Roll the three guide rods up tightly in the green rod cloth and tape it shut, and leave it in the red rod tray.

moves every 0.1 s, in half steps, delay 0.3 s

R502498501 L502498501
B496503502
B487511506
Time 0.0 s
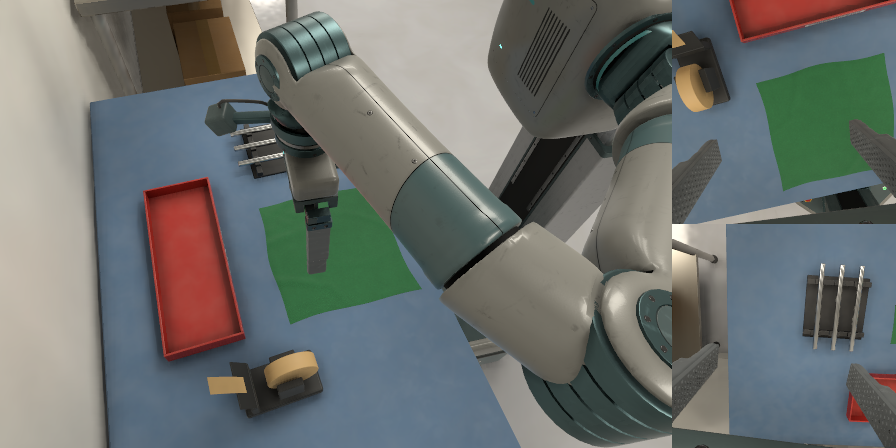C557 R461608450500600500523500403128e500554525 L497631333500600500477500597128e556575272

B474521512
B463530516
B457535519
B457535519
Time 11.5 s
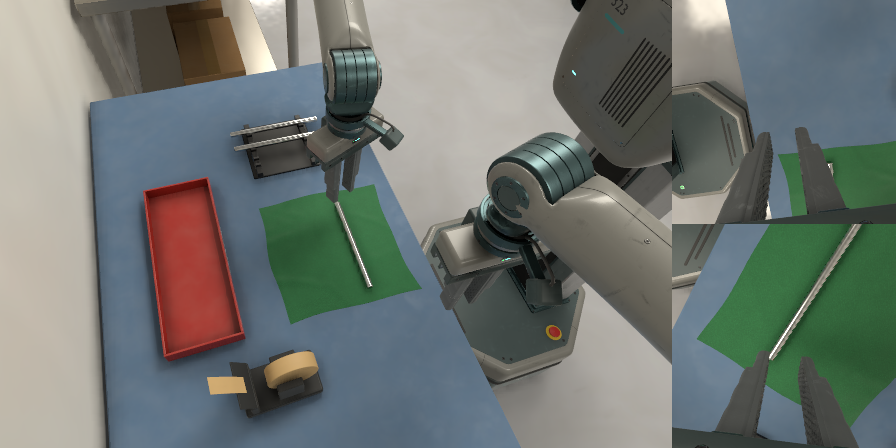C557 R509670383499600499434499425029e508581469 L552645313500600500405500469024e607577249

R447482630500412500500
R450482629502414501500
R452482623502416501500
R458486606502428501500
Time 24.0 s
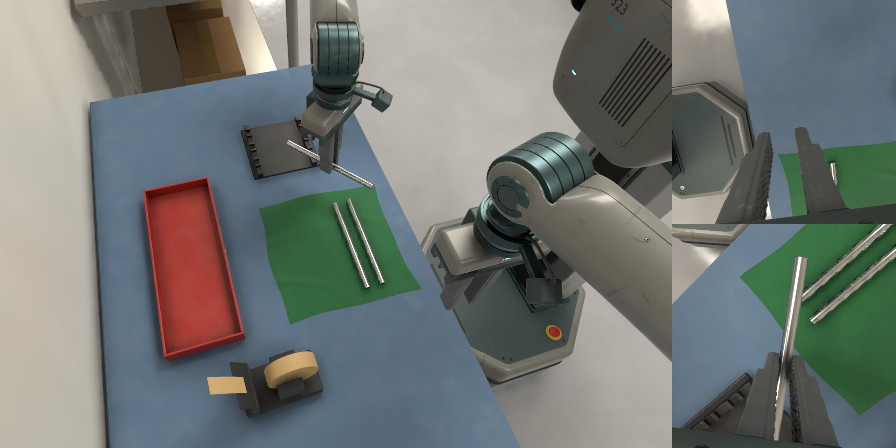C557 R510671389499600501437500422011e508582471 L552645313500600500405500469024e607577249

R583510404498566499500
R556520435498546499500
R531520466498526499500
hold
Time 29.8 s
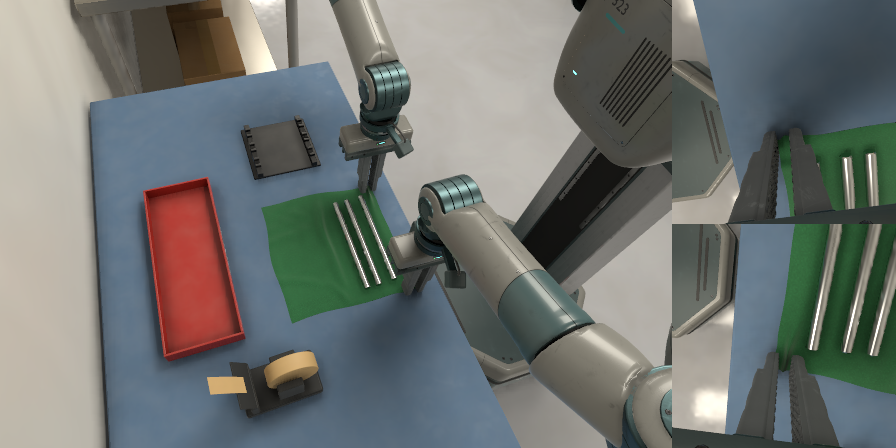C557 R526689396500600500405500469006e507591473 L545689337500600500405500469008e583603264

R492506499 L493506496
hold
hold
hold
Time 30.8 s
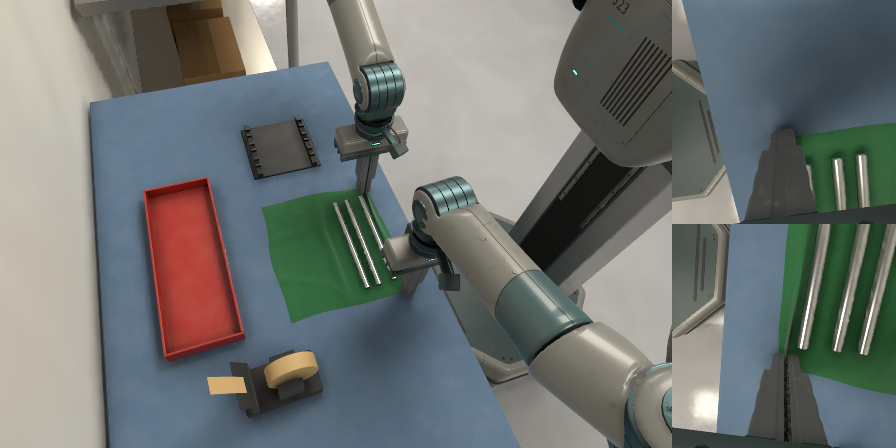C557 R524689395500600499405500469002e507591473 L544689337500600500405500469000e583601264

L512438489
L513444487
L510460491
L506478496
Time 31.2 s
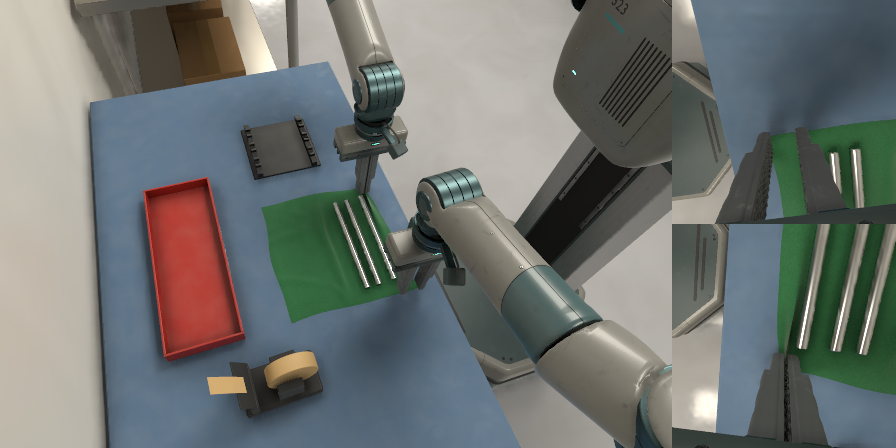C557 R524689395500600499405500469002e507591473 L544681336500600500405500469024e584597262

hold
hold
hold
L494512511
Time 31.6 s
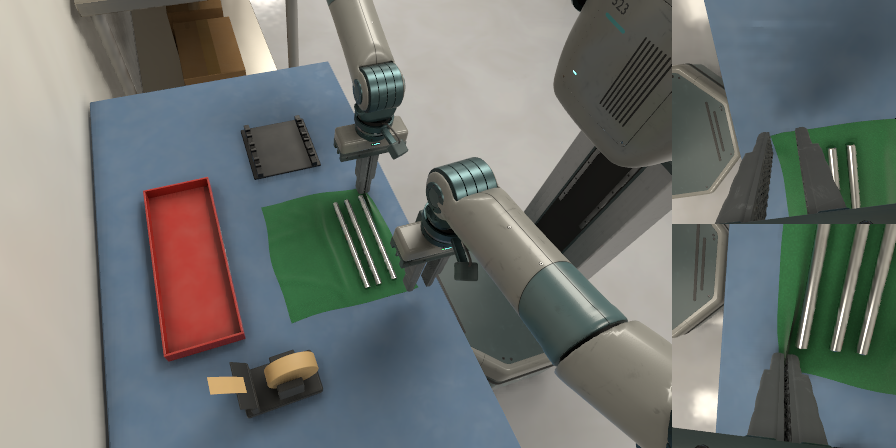C557 R524689395500600499405500469002e507591473 L546677334500600500405500469024e585594261

L489528521
L487544525
L489550520
L494546511
L498538506
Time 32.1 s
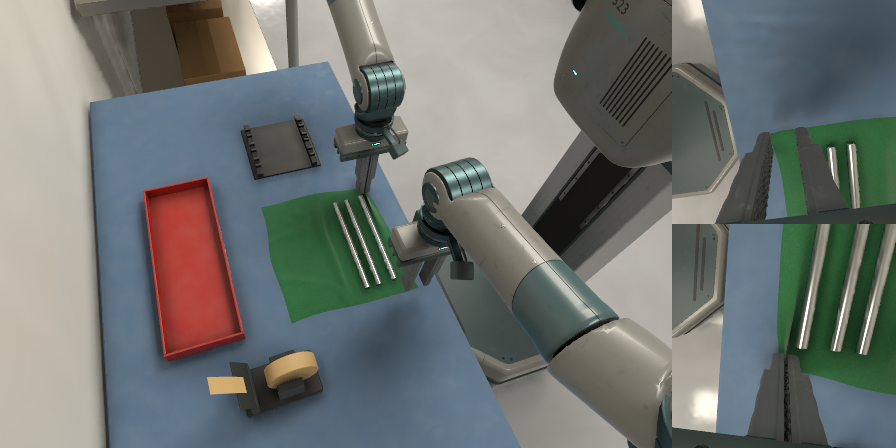C557 R524689395500600499405500469002e507591473 L544680336500600500405500469024e583597263

L501530503e497512503
L502522501e500510500
L500516500e500508500
L500512500e499508502
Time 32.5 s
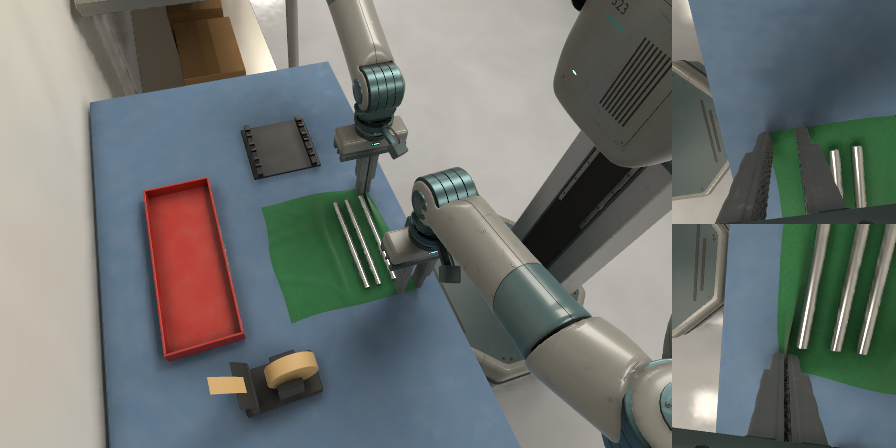C557 R524689395500600499405500469002e507591473 L543687338500600500405500469024e581601265

hold
L502506501500500500496
L500506500
L498506499500500500496
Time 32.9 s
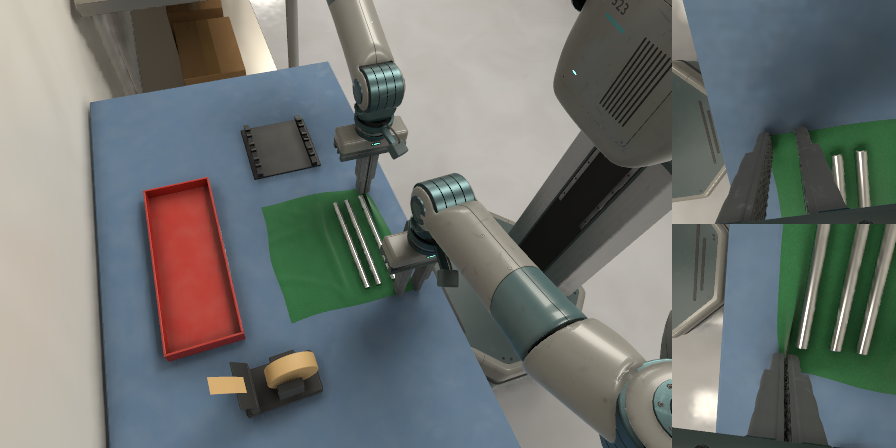C557 R524689395500600499405500469002e507591473 L543689338500600500405500469024e581601265

L496506499
L494506498500500500495
L494506498
L494506498500498500497
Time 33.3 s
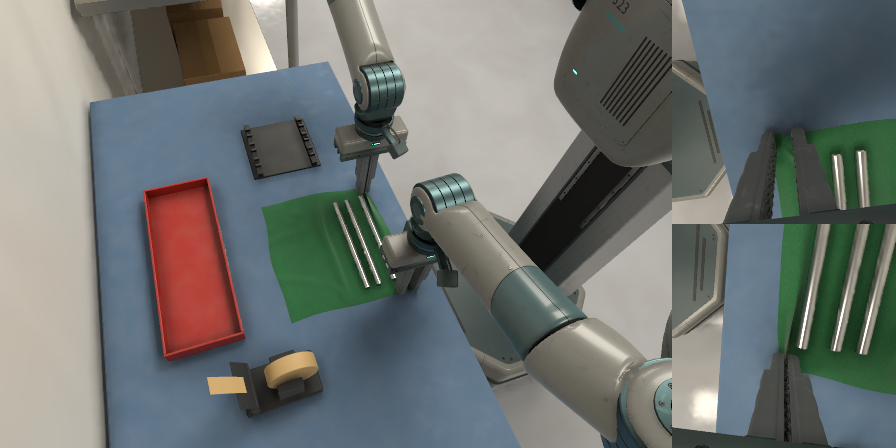C557 R524689395500600499405500469002e507591473 L543689338500600500405500470017e581601265

L494506498
L495506496500500500497
L495506496
hold
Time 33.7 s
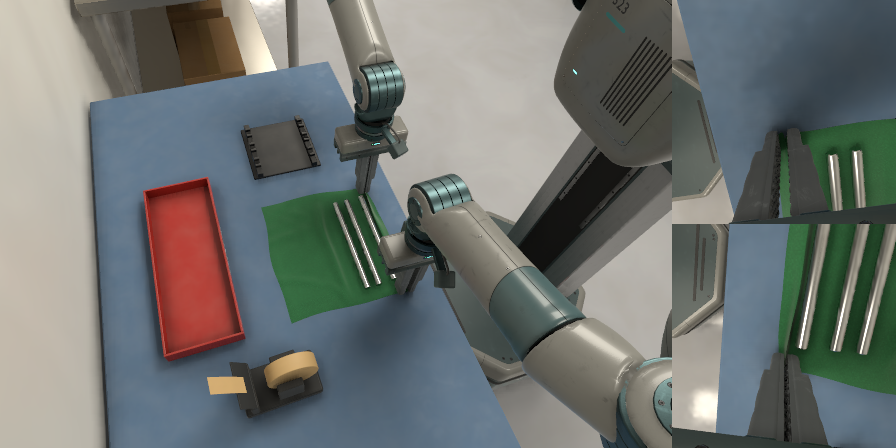C557 R524689395500600499405500469002e507591473 L542689337500600500405500469009e581601265

L495506496
hold
L497506497
hold
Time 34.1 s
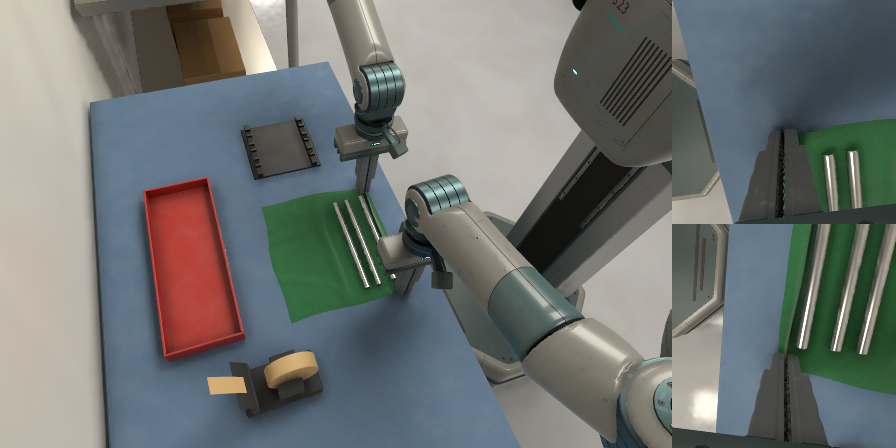C557 R524689395500600499405500469002e507591473 L541689337500600500405500470003e581601265

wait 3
R494490500504500495500 L498488499500498494500
R486474497506500487500 L493472496503498486500
R473462493509500480500 L483462494506500477500
R465454490510500472500 L475458492510500470500
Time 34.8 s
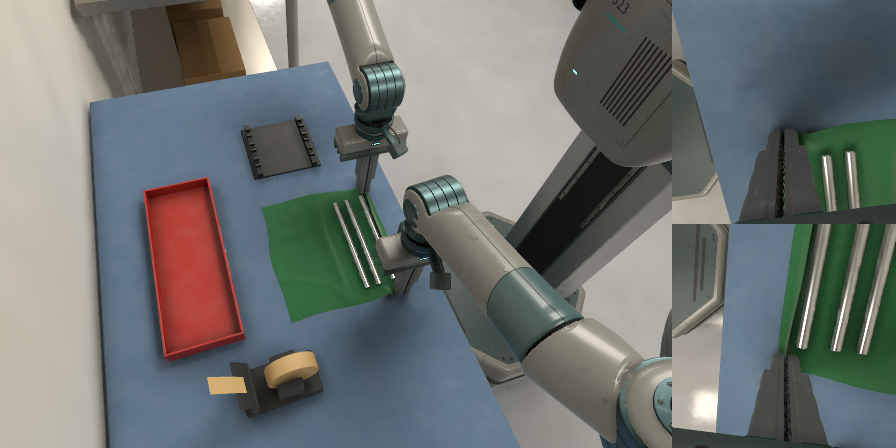C557 R524689395500600499405500469002e507591473 L541689337500600501405500470003e581601265

R461464489512500464500 L468466489512500464500
R456476485512500460500 L460478488513500460500
R455488485512500458500 L456490487512500458500
R453496484512500458500 L456498487512500458500
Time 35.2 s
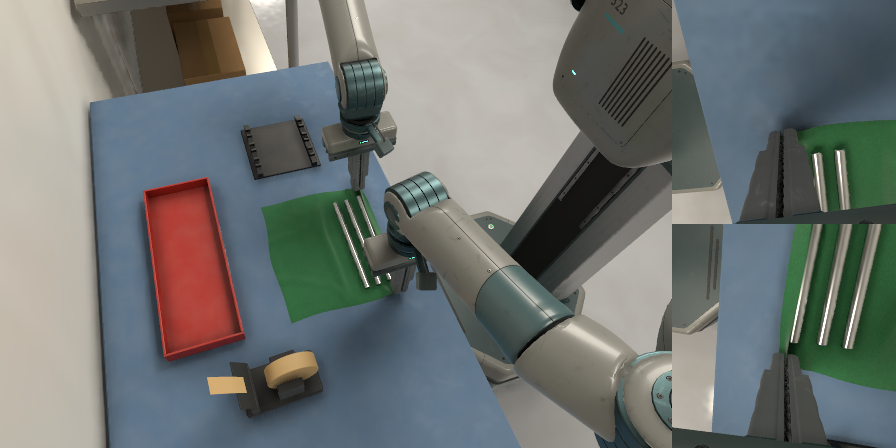C557 R520684394511599504406512469002e507589471 L538684336513599504406513469003e578599267

R455504485513500460500 L456502487512500460500
R456508485513500462500 L456508487512500464500
R460512487512500466500 L460512488512500466500
R464512488510500470510 L465514490510500472510
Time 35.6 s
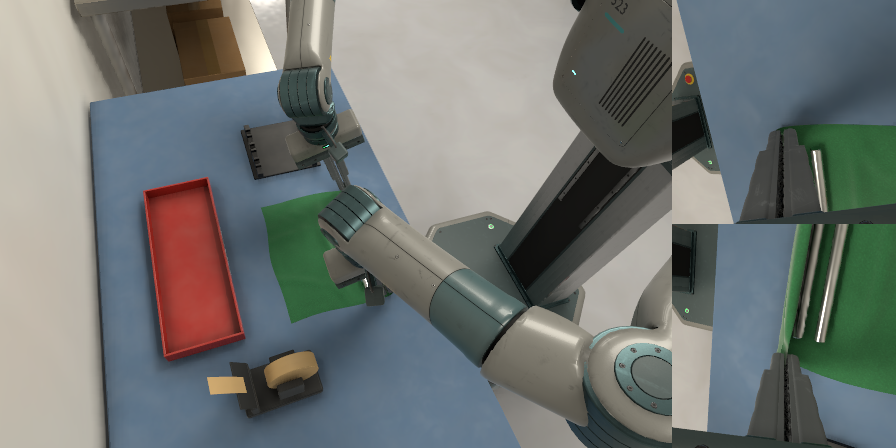C557 R512682391534593511411536471002e507594462 L530682333535593511412537471003e571602275

R477510492507500479500 L477508494506500481500
L491504497
hold
hold
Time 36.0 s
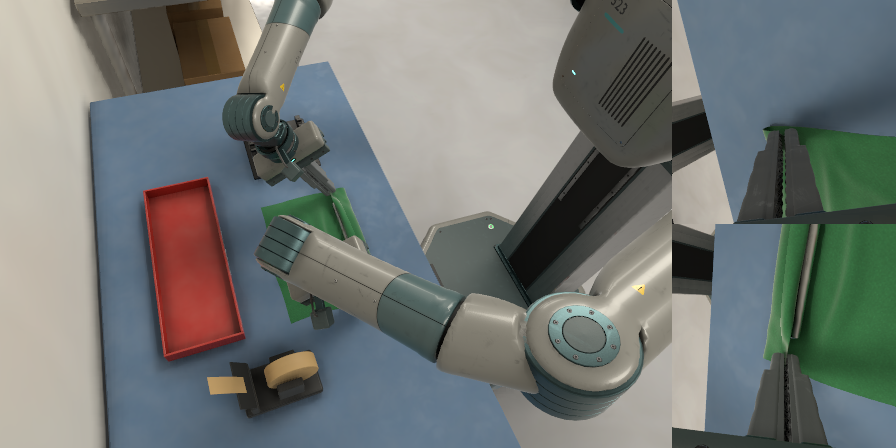C557 R505684389552584517420555474012e508602449 L524684331552583517421555474013e563607286

hold
hold
hold
hold
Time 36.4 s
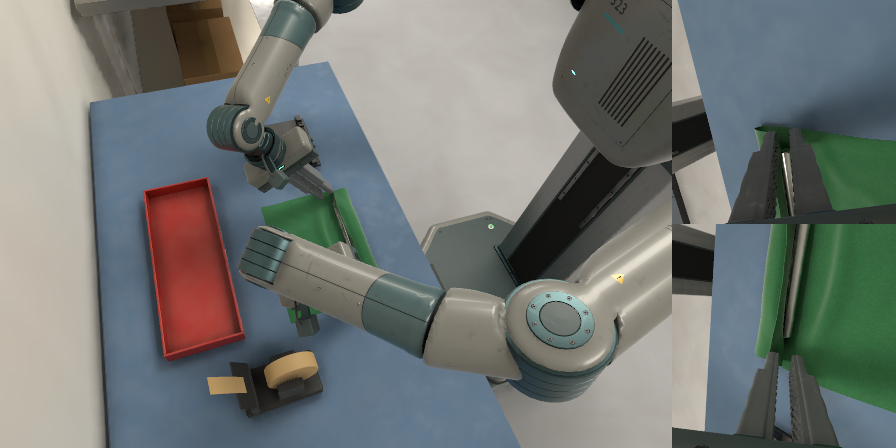C557 R504684389555582518422557475012e508603447 L523684331554582518422557475013e563608287

hold
hold
hold
R490480499 L491480497
R479462495499500502512 L479462495499500502512
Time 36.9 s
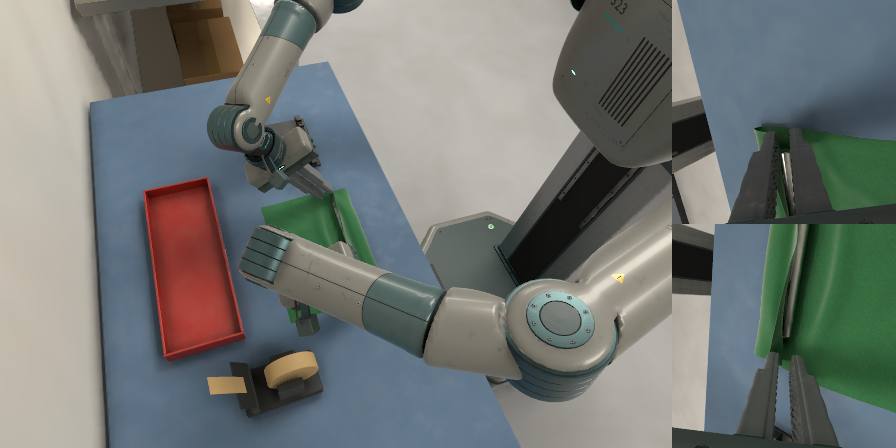C557 R504684389554582518422557475012e508603447 L523684331554582518422557475013e563608287

R473444491496500511500 L473444493496500511500
R477438492492500523500 L477438494492500523500
R480446495488500536500 L482446492488500534500
R476458496485500544500 L479458489486500542500
R454476493484500547500e498444544 L459476478486500546500e525452462
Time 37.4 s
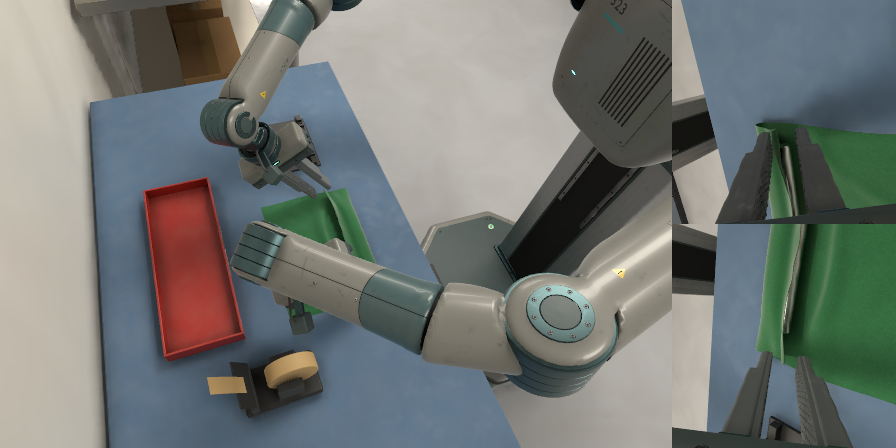C557 R501679387552584517420555474024e507598448 L519679330552584517420555474025e562603286

R426490488484500547500e498466525 L434490465486500548500e520464473
R401500481484500547500e501470511 L410500453486500548500
R390506482485500545500 L400506447486500548500
R398506482486500542500 L408506454486500542500
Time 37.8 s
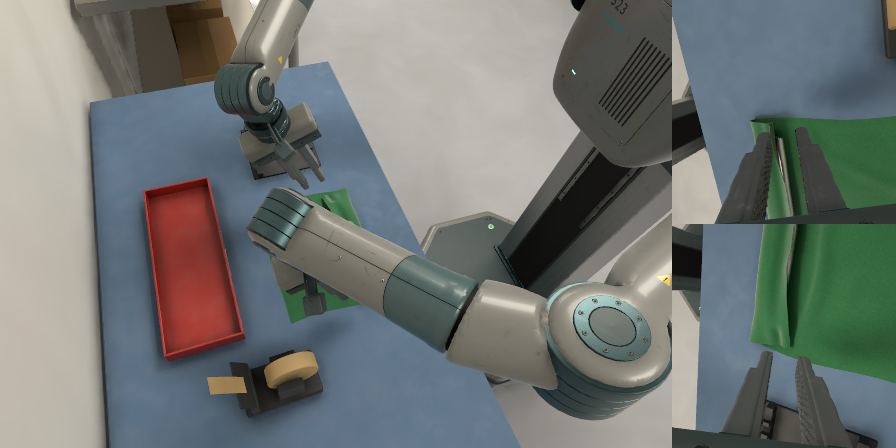C557 R496673387531595510410533471024e507588457 L515673328532594510410533471025e567594279

R416502486488500534500 L424502462488500536500
R448500491492500523500 L453500476
R473500497496500513500 L477500488496500513500
hold
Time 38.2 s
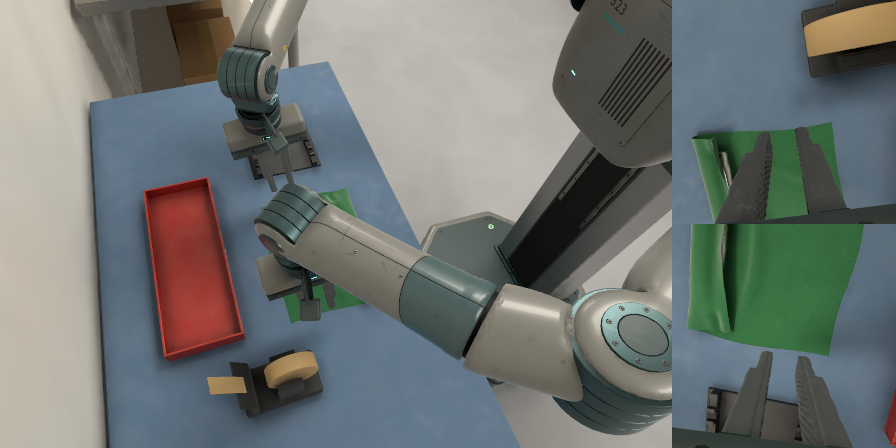C557 R479674383508600503405508469024e507585458 L499674320508600502405508469025e568593277

hold
R502498501 L502498501
hold
L515498505500500500476
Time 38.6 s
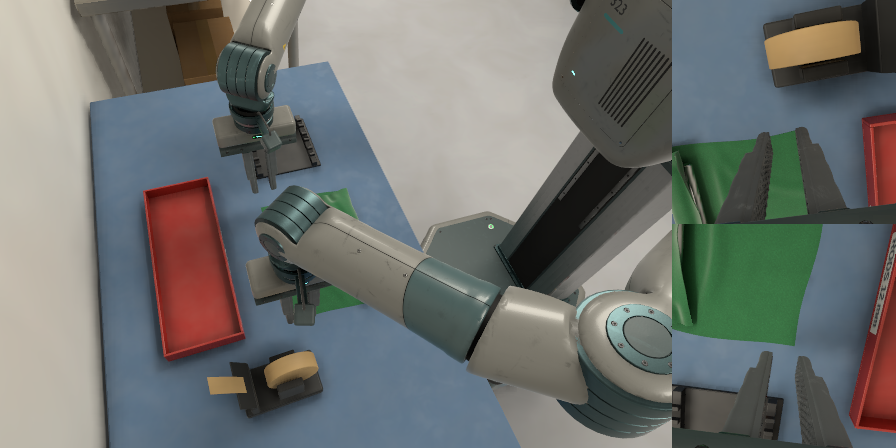C557 R474674382500600500405500469024e507585459 L495674317500600500405500469025e569593277

L535498516
L564500528
L591500542e529494465
L614500551e536494463
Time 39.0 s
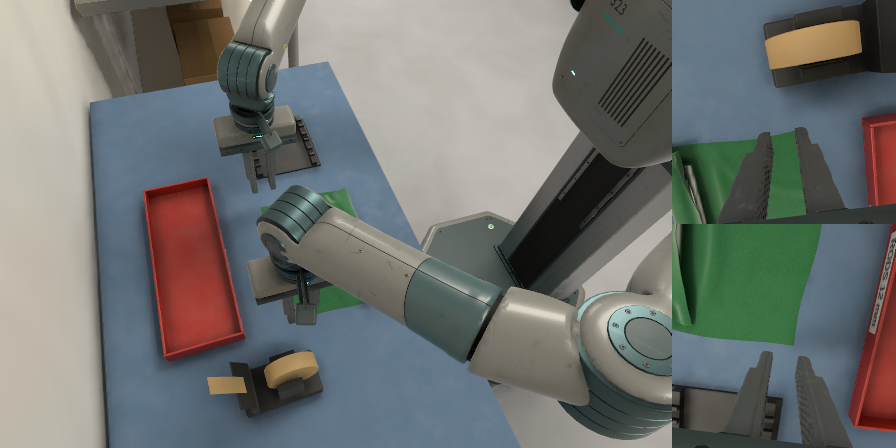C557 R474674382500600500405500469024e507585459 L496674318500600500405500469000e570593276

L624498559e536492463
L622504556e529500472
L613512553e522504478
L593528542
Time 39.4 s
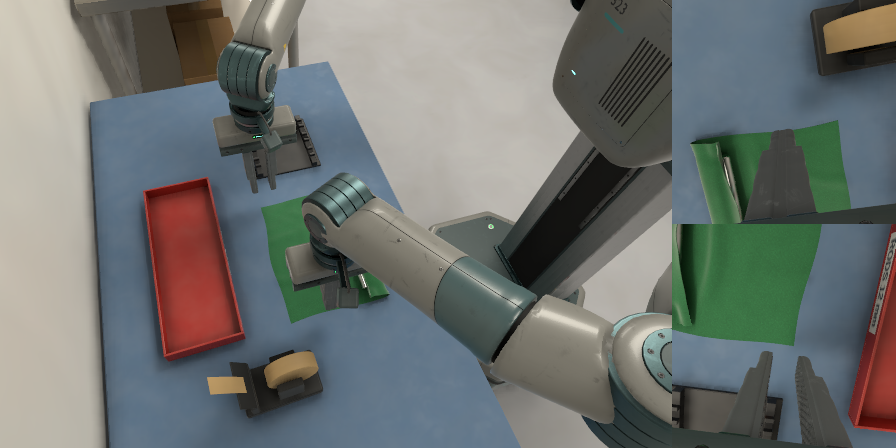C557 R474674382500600500405500469024e507585459 L512674325499600499405499469000e575591270

L566544529
L535552514
L505546504
L482534496
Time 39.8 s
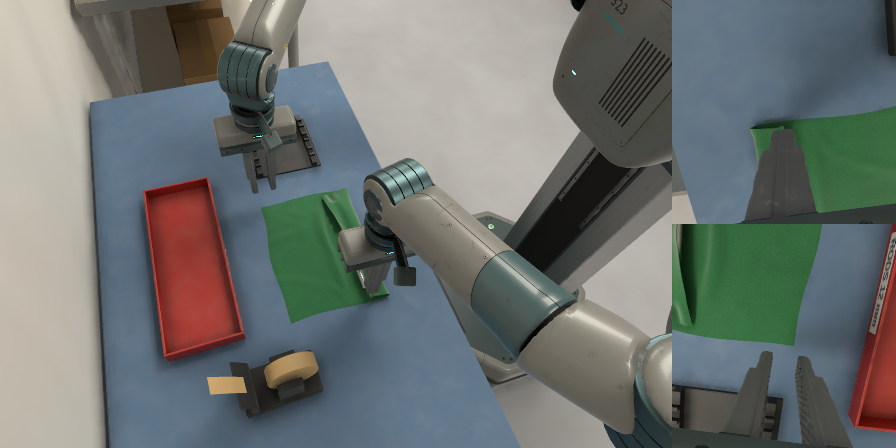C557 R474674382500600500405500469024e507585459 L528678332499600499405499469000e578592267

L467520491
L460512488
L458508488
L456494485
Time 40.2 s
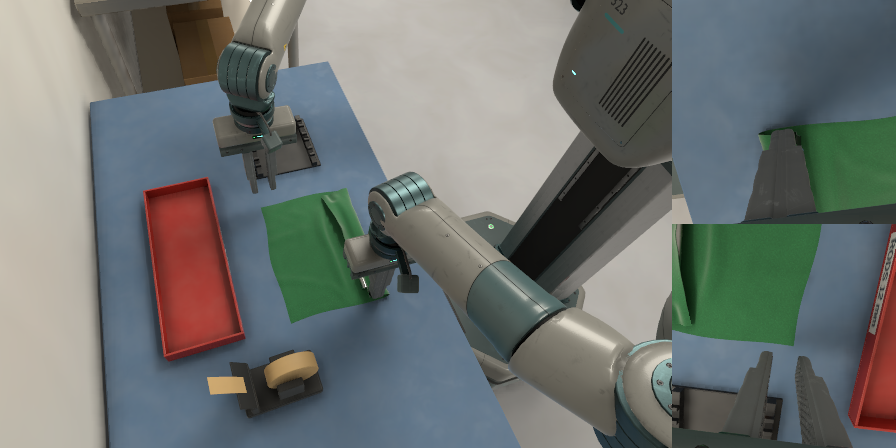C557 R474674382500600500405500469024e507585459 L527685332500600500405500469000e578597268

L459472484
L451454477499500502524
L439446469
L419450460
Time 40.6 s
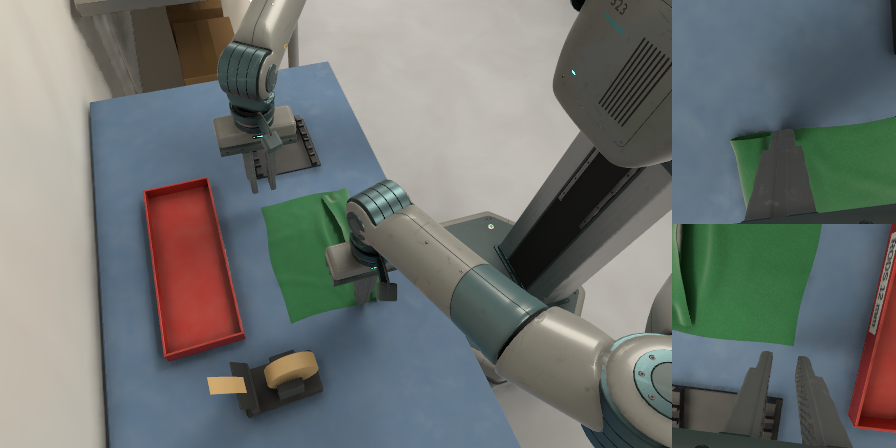C557 R474674382500600500405500469024e507585459 L520685330500600500405500469000e576597269

L399458449e468482533
L397468448
L410478455
L437484468
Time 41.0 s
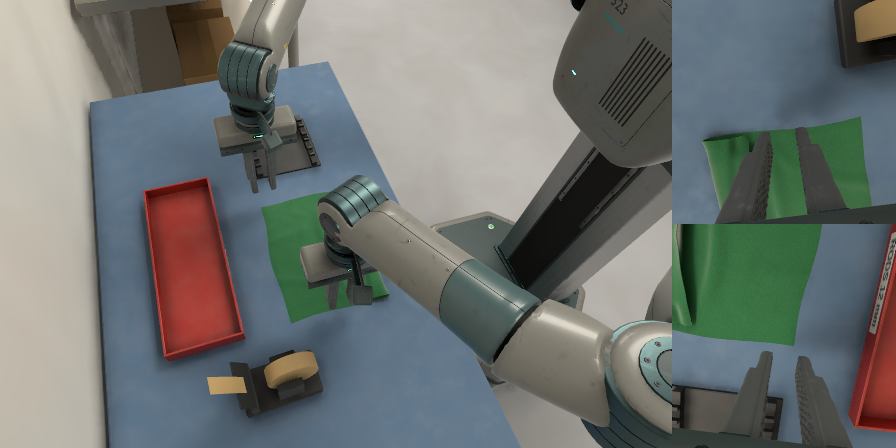C557 R474674382500600500405500469024e507585459 L508677324500600500405500469024e573593272

L466490482
hold
hold
hold
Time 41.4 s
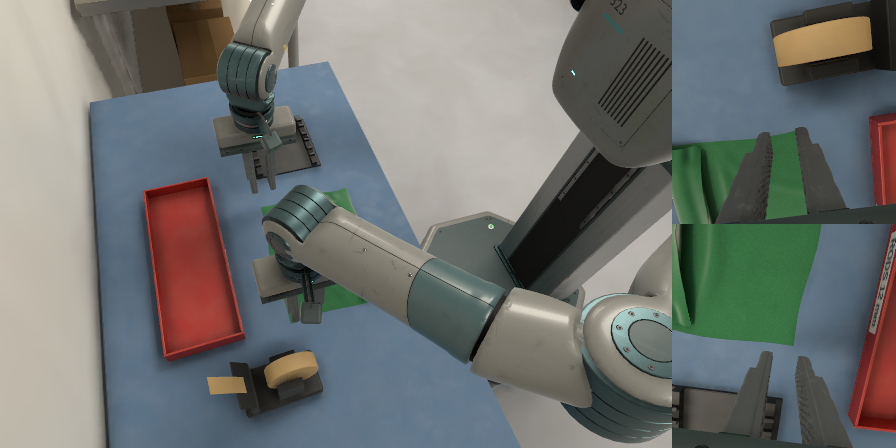C557 R474674382500600500405500469024e507585459 L495674318500600500405500469024e569592276

hold
R510518495 L502516513
R519538487 L502536526
R522556486 L504554533
R517562489 L501560528
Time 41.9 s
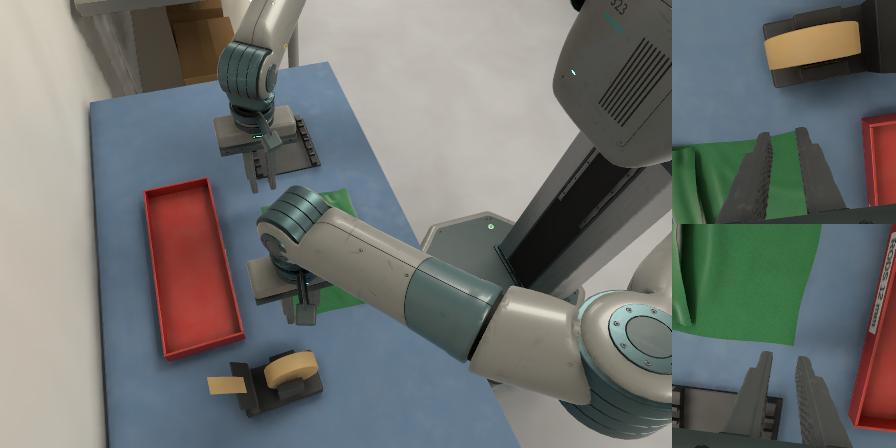C557 R474674382500600500405500469024e507585459 L495674317500600500405500469024e569592277

R512554496 L502554518
R507546498 L502546511
R504530499 L503534505
R504522501 L502522501
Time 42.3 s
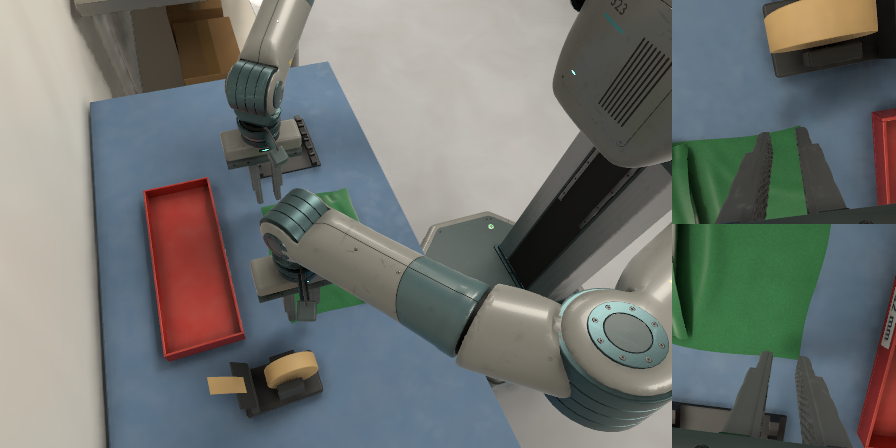C557 R476683380500600500405500469024e507590456 L495682322500600500405500469024e567597279

R502516501 L502518501
R502512501 L502512501
R502508501 L502508501
R502506501500500500495 L502506501500500500495
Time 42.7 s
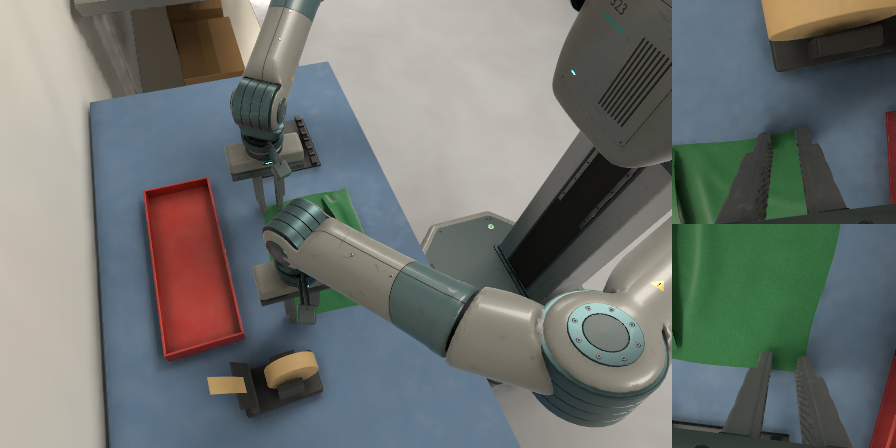C557 R477688380500600500405500469024e507593456 L495688322500600500405500469024e566600280

R504506501 L504506501
R506506502500500500493 L506506502500500500495
R508506503 L508506503
R509506503500500500496 L509506503500500500495
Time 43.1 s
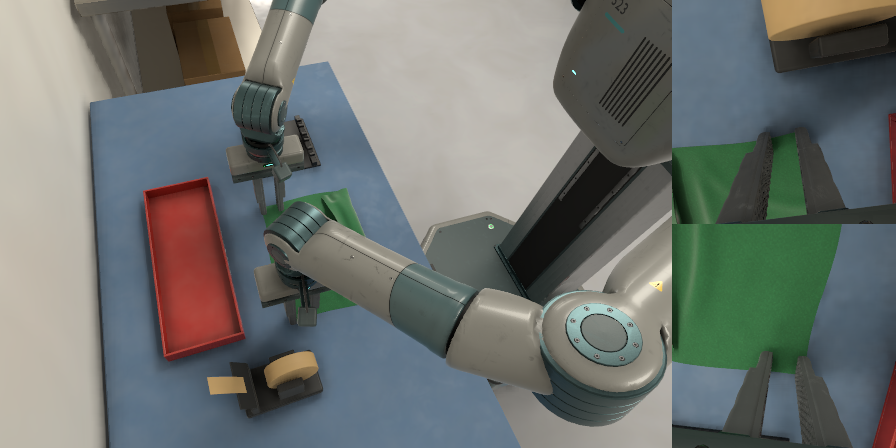C557 R477689380500600500405500469019e507594455 L495689322500600500405500469020e566601280

R511506504 L511506504
R511506506500500500497 L509506503500500500497
R511506506 L512506502
R511506506501500498495 L510506501500500500495
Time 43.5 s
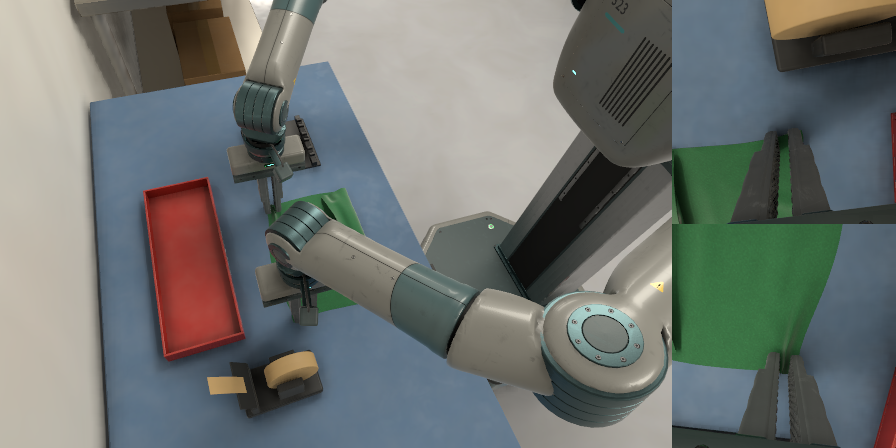C557 R478689380499600500405499469010e507594456 L496689323499600500405499469010e567601280

R511506506 L512506502
R511506506 L510506501
hold
hold
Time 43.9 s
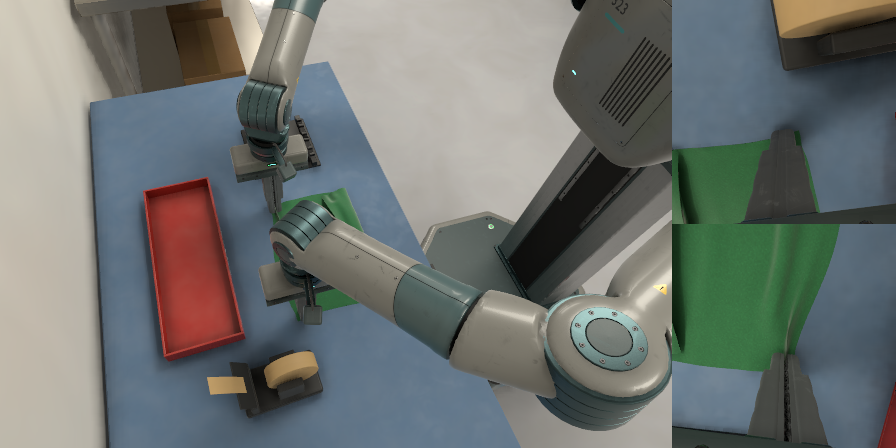C557 R479689381499600499405499469002e507593457 L497689323499600500405499469000e567601279

hold
hold
hold
L504492499
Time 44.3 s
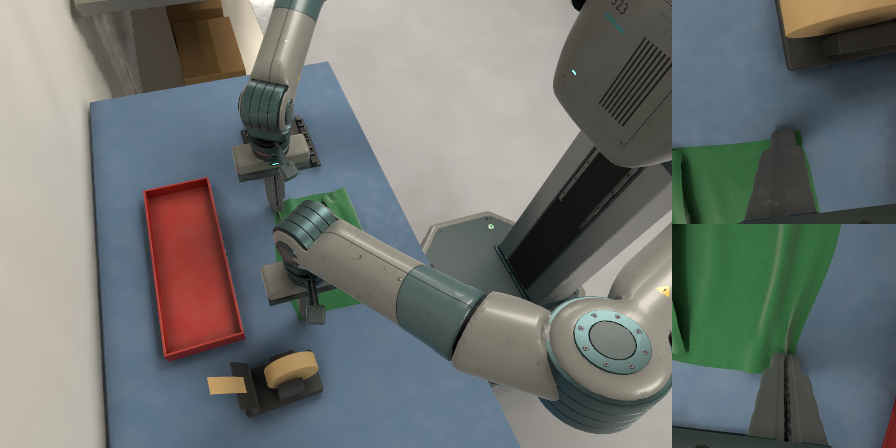C557 R479689381500600499405500469002e507593457 L497689323499600500405499469000e568601279

L504478499501500498524
L501460492
L495444484
L491442476
L490448473
L492464480
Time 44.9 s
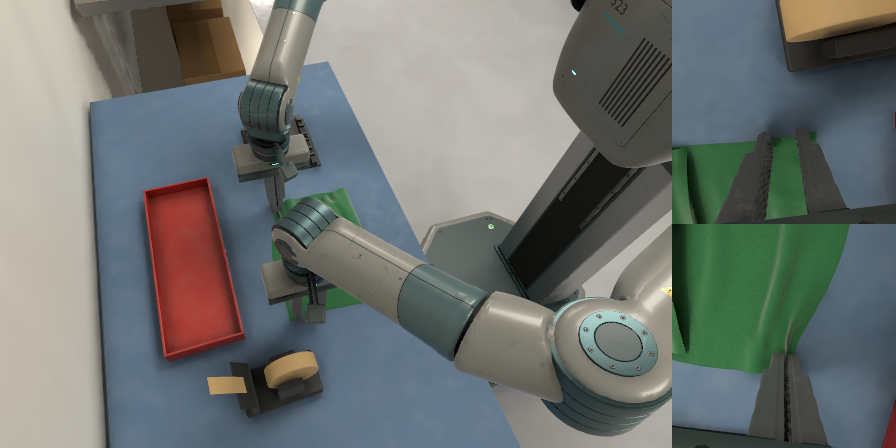C557 R479689381500600500405500469002e507593457 L497684322500600500405500469024e568598278

L497480490
hold
hold
hold
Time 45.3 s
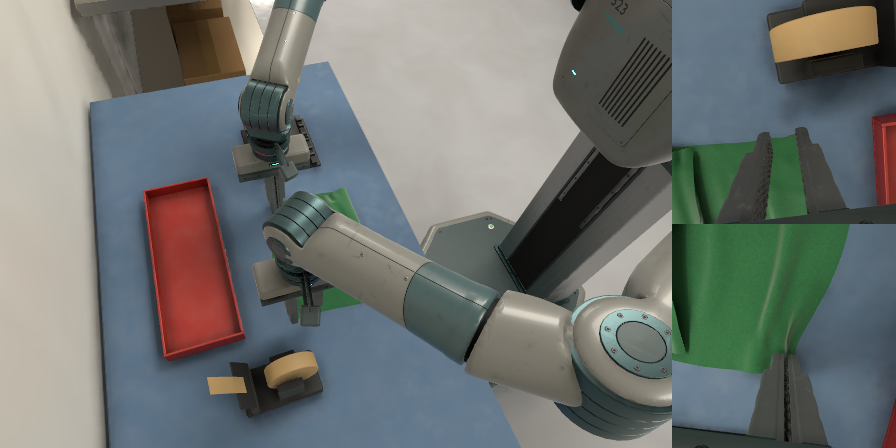C557 R479689381500600499405500469002e507593457 L496678319500600500405500469024e569595277

L500510519
L497522535
L497536539
L498544531
L501544517e485522520
